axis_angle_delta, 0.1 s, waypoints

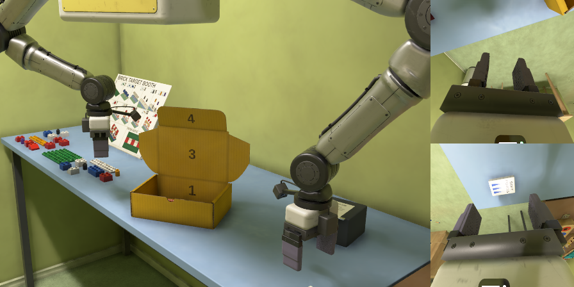R 25 -400 102, 0 0 -100, 96 -27 0, 86. L 128 281 164, -1 1 -100, -69 -72 0, 44. Base. Camera -772 -730 556, 79 55 -27, 57 -82 1

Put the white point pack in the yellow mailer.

right position: 0.0 -0.1 -4.5
left position: 0.0 0.0 0.0
base: 0.0 0.0 0.0
